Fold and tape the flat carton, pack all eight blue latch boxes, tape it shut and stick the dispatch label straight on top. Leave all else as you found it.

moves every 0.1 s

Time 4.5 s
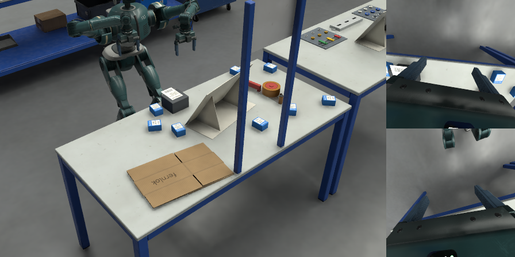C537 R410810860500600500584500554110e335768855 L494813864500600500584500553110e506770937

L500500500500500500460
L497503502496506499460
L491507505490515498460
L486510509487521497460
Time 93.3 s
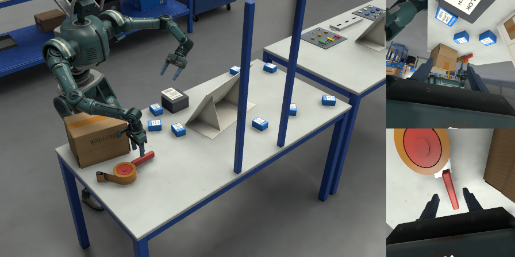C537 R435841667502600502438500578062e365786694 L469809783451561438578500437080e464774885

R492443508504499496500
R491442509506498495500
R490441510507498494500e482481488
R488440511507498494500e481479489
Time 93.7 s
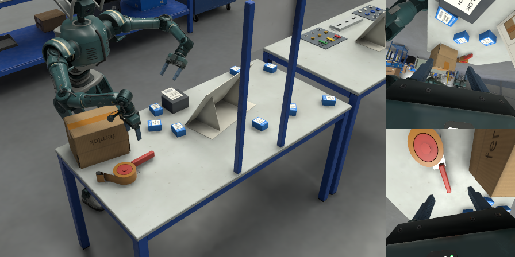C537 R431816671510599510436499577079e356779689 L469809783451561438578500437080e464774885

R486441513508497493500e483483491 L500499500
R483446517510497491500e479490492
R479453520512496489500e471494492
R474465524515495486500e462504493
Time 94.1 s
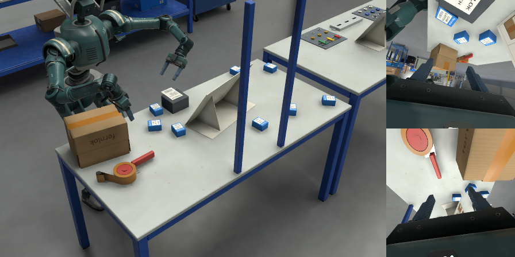C537 R423794678524594524432498573079e346774685 L469808783451561438578500437080e464774885

R469478528518494484500e451511495
R465496531519493482500
R464510533520493481500
R465523532519494482500
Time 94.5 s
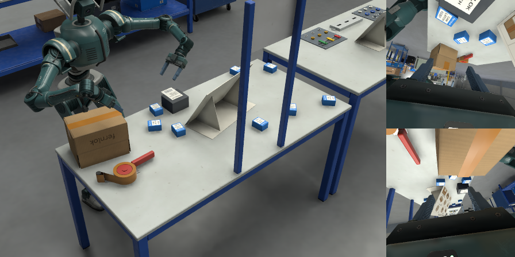C537 R408794692543575550425499566079e321779685 L469808783451561438578500437080e464774885

R468528528517494484500
R480521518512496489500
R493509506
hold
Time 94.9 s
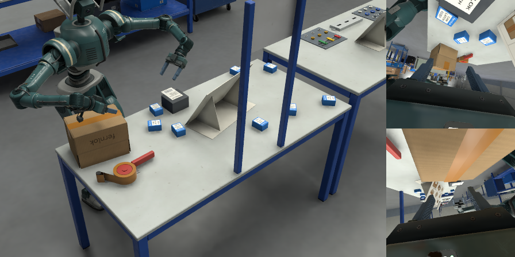C537 R401801698549562562422500562079e304777689 L469808783451561438578500438080e464774885

R500501499
B500500499
B500498492
B501494479
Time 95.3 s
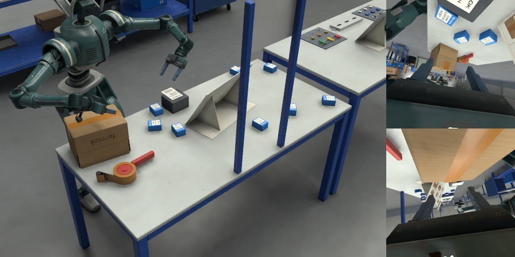C537 R399801697550562561423500563079e303778689 L468808781450561439577500436080e464774884

B502488463
B502483449
B502480439
B501478432
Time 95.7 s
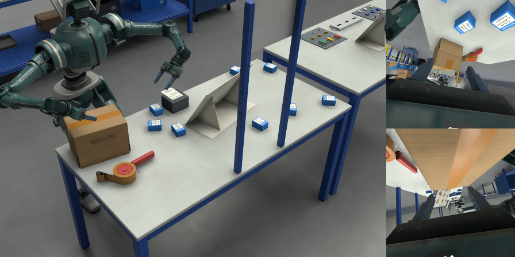C537 R377801684559562552434500575079e283778691 L458808756441561448566500425080e470774862

B501478429
B502478430
B502480436
L501500500500499500500 B502483445
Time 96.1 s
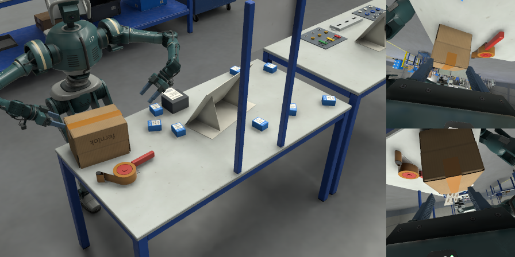C537 R345801674568561540450500587079e254777700 L439808728432561461550500413080e472774828

L500500501 B501487458
B501491473
B500496488
hold
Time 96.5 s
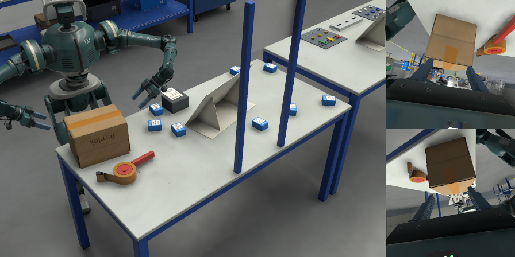C537 R334801672571561535456500590079e242777705 L431808719429562465544500410080e471774814

hold
hold
hold
R500500500
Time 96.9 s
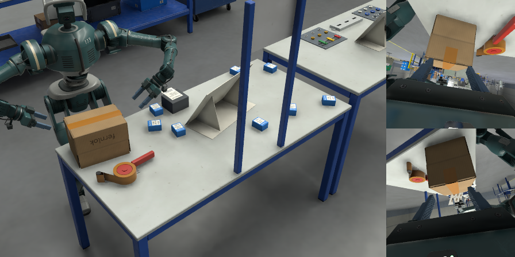C537 R334801672571562535456500590079e242778705 L431808720429561465545500411080e471774814

hold
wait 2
R501523501
R502543501
R502535501
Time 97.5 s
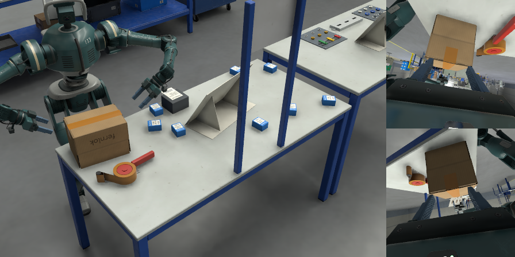C537 R335810672571561535456500590079e242780706 L431808720429561465545500411080e471774814

R500513500
hold
hold
R507515504503500494500 L493519497497500507500
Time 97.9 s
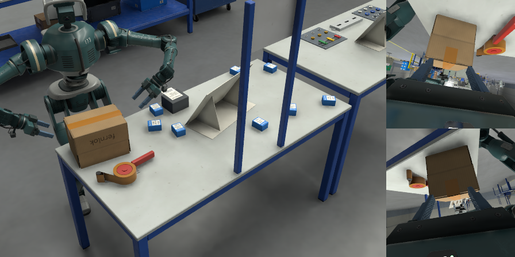C537 R335813672571561535456500590079e242780706 L431808720429561465545500411080e471774814

R515530508507500487500 L486538493493500513500
R519537510508500485500 L481547491492500516500
R520535510507500486500 L480543490493500514500
R522531512505500490500 L477536489495500510500e490527488
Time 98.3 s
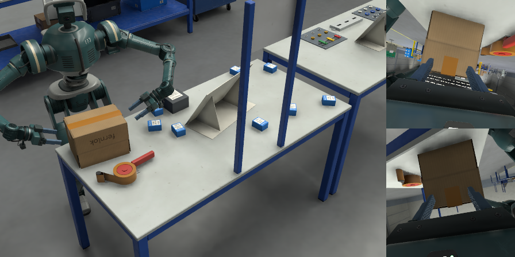C537 R342827676581542540456500590079e246792708 L424826717419542460544500410080e467788812

R524524513503500495500 L476527488497500505500
R521515511 L479516489499500502500
R517507508 L483508492
R513502506 L486502493
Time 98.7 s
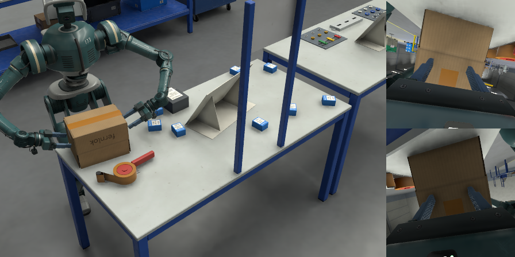C537 R351834680583537541456500590079e250800708 L415834712417537459544500410080e464794807

R511500506e503501498 L488501495
R507500504e501499498 L493500497
R506499504500500499500
hold
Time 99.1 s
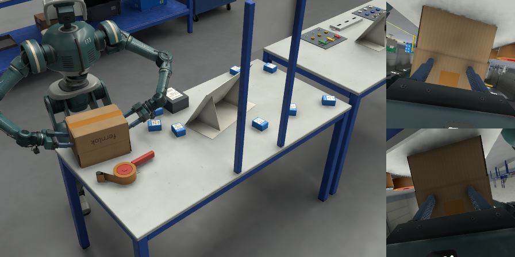C537 R353834681583538541456500590079e251799707 L414834711417538459544500410080e464794806

hold
R507489503508500501500 L493489496505500505500
R507480502515501503500 L494479495511500510500
R508477501518501504500 L494476494514500512500
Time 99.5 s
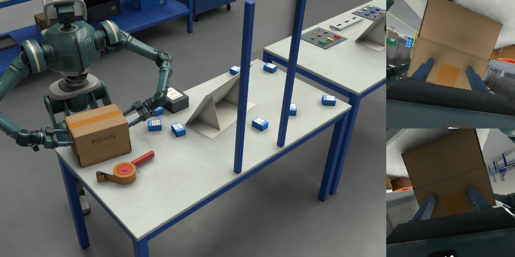C537 R353829681582535546456487589079e252799706 L414829711414535463544513411080e464793805

R508480501518501505500 L494480495515500512500e497501489
R508481501518501505500 L494481495515499511500e496504490
R508483502518502505500 L494483495514499511500e495506491
R509487501518502505500 L495486496514498512500e495508492
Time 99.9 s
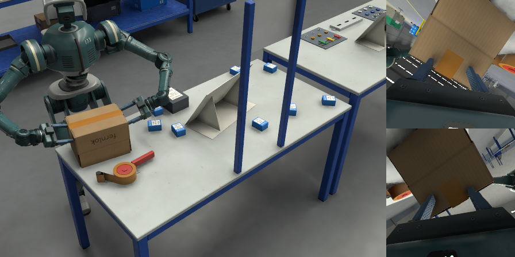C537 R354821679580529553459461583079e255798703 L415821709410528468541538417080e463794801

R511492501518502505500 L496492497515498512500e494510494
R513497501518501505500 L498496497515497511500e494511496
R514499502518501506500 L498498498515497511500e493513498
R514500502518501506500 L499500499515497512500
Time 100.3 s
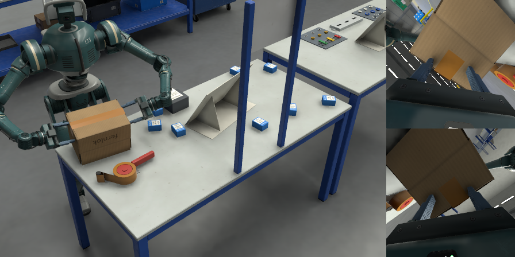C537 R357819678579520559463440571080e261800700 L417819709407520469537560429080e461798800

R514501502518501507500 L499500499516496512500e493513499
R514502503518501508500 L499501500516496511500
R514502503518501508500 L499501499516496511500e493512501
R514503503517501508500 L499503499516497511500
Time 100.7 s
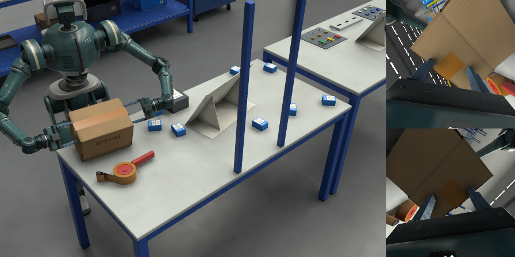C537 R360819677578512562470421553080e266802698 L420819710407512466530579446080e459802801

R513505503517501508500 L499504500516497511500e494511501
R513505503517501508500 L498505500516497511500e494512503
R513505504517501509500e512510501 L498505501516497511500e493513504
R513506504517501510500 L498506501516497511500e493512504
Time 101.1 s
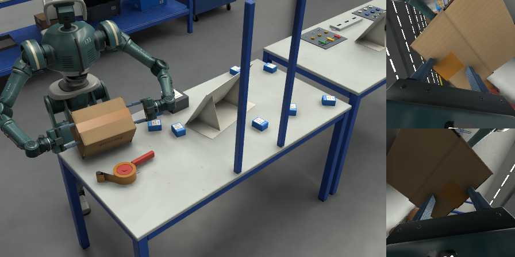C537 R364820677578506562480408534080e270804698 L422820710408506462520592466080e457806803

R513506504517501510500 L498507501516497511500e492512505
R513507504516501510500e511511503 L498507501516497510500e493512505
R513507505516501510500 L498506502516497510500e495509506
R513506505516501510500e509510504 L498506502516497511500e495508507
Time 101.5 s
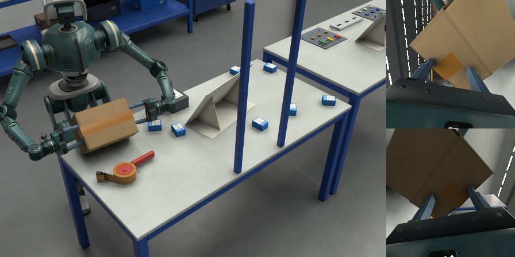C537 R367822676579501561493401511080e274808699 L424822711410502456507599489080e455810807

R512504505516501510500e508509504 L499504501515496510500e495508507
R512503505515501510500 L498503501515496510500e496506507
R512503505515501510500 L498503501515496510500e496506508
R512503505515501510500e506506502 L499503501515496510500
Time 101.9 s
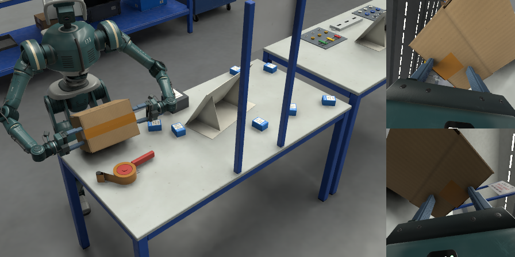C537 R370824677581499559508401489080e276810699 L426824712414499450492599511080e454812811

R512503505515501510500e507509504 L499503501515497510500e497504508
R512502506515501510500 L498502502515497509500
R511502506515501510500 L498502502516496509500e498503509
R511502506515501511500 L498503502516496509500
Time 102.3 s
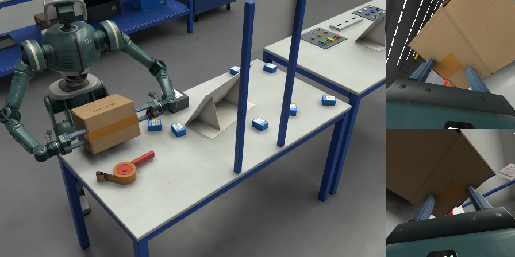C537 R373825677582500557522408468080e277811700 L428825714417500444478592532080e454813816

R511502505514501511500 L497503502515497510500
R511502505514501511500 L497503502515497509500
R511502505514502511500 L498502502516497509500
R511502506514502511500 L498503503516497509500
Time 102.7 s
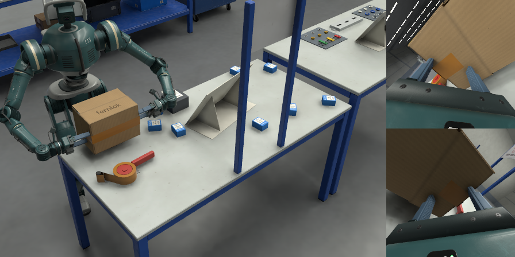C537 R376826677583503556536421450080e278810699 L430826716421502439464579549080e455812821

R511502506514501511500 L498504503516497509500e499501509
R511502506513501512500 L497505503516497509500e497504508
R511503506513501512500 L497506503516497509500e499500508
R510504506513501512500 L497506503516497509500
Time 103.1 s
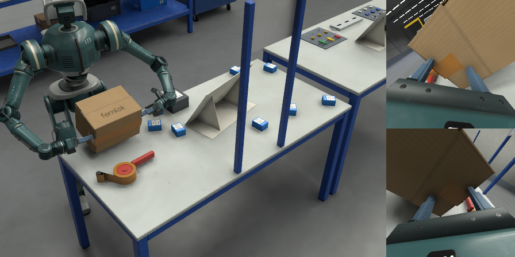C537 R378828678582508556549439437080e278809698 L431828718424506435451561563080e455812825

R510504506513501512500 L497506503516497508500
R510505506513502512500 L496507503517498509500
R509506506513502512500 L496508502516499509500
R506510505513502512500 L494512501516500509500
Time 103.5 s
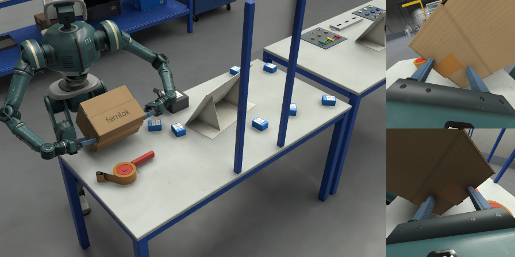C537 R379832679580514558558462428080e280807697 L433831720426512434442538572080e457809828

R504515505513502512500 L492516501516500508500
R504517505513502513500 L491519501516500508500
R504518506513503513500e504499498 L492520501516501509500
R503520506513503513500 L491522501516501509500
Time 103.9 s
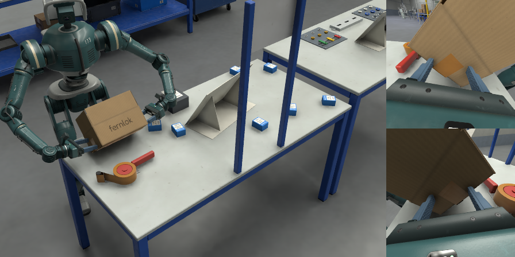C537 R379840681578519560562487423080e282807696 L432839721425518436438513577080e457808827

R503521505512502512500 L491521500515501508500
R504513504507502507500 L492513499510502505500
R505508504 L492507499
R505506504500502501500
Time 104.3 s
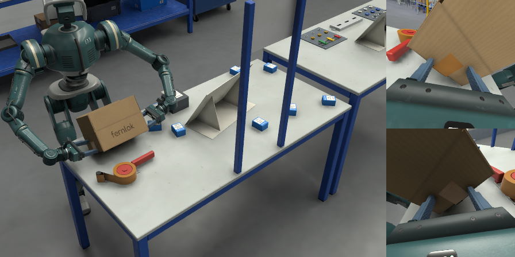C537 R378843680576520561563500422079e284807695 L432843721424520438437500578080e457809824

hold
hold
R504501504499501504500 L492499499505502499500
R504498504500501508500 L492497499509502499500
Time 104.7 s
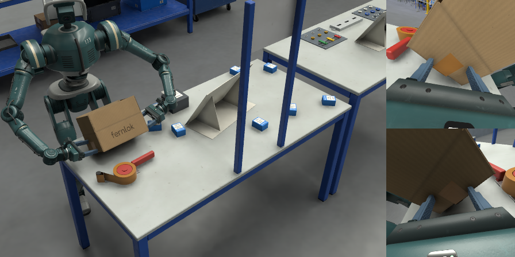C537 R378843681575523562563503423080e284807695 L432843721424524439437497578080e458808825

R505497503500502511500 L493495499511502499500
R505497502501501513500 L494497499513502499500
R505499502501501514500 L493499499514503499500
R505501503502500515500 L494501498515503498500
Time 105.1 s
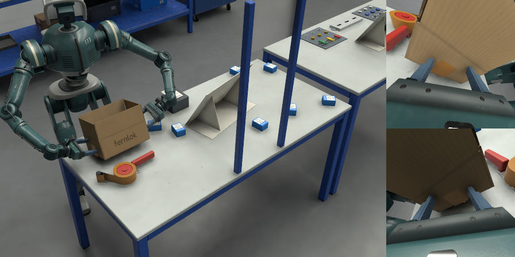C537 R378843680569537562562516423079e284802692 L431843722423536447439484577080e461803823

R504503504502499516500 L495503498516503498500
R504504505502498516500 L495504498516503498500
R504506505502498516500 L494506498516504499500
R503507505502497515500 L494506498516504499500
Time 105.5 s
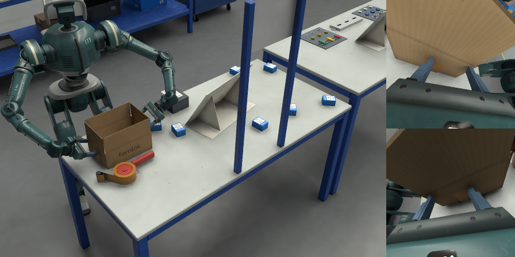C537 R377845680556550566559532426079e288798689 L432845723422550461442468575080e463799817

R503508506503496515500 L494508498516504499500
R503510506503496515500 L494509499515504500500e501494477
R504511506505498511500 L493510499512503502500e499498480
R504511506507500508500 L493510499509501504500
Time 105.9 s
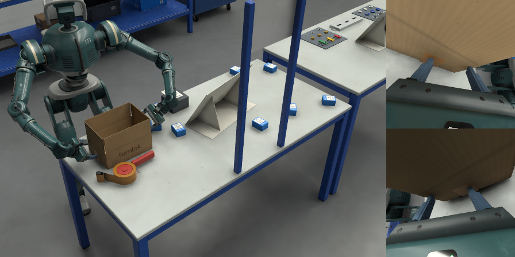C537 R377849681543556571555547431079e296796688 L431849724421556475445453570080e463797809

R504511506507500506500 L493510499507500505500
R504509506506500504500 L493509498505499505500
R504506506504501502500 L493506498504499504500
R504504506503501502500 L494503498503500503500
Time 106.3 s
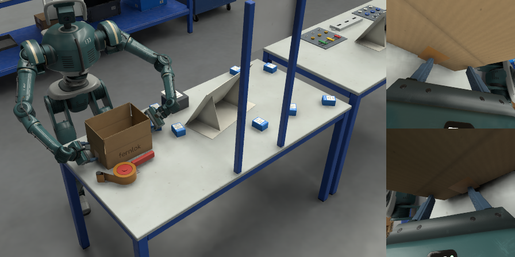C537 R376852682539553575552555434079e302798689 L431853724418553480448445566080e462799806

R505501505502501501500
hold
L494499496
R505500504
L494499497
R502500508 L491499501
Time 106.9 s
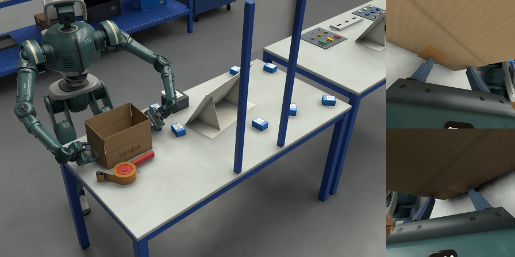C537 R376853682539553576551556435079e303798689 L431853724418553480449444565080e461800805

R499500513 L487499505
R496500515e482499499 L486499507
R496500514 L486499507
R496499511 L490499506
